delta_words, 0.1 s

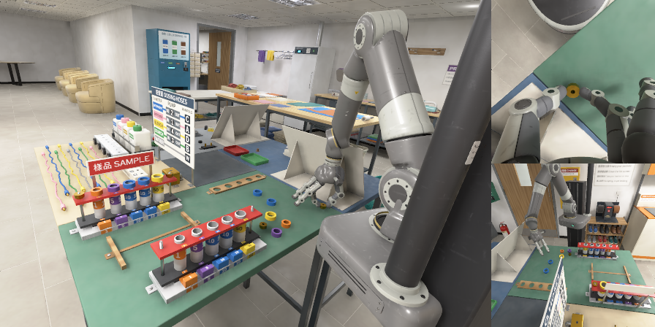R 365 518 926, 0 100 0, -100 0 -1, 22, tips 0 -24 175, 30 118 162, 0 21 177, -30 116 165. Base. Camera 1347, 3 37 93, 100 -8 0

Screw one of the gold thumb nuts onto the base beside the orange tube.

R left 5 up 21 near 4 ccw 2 close 15t500510497i500492506m500484494r500495504 B500500500
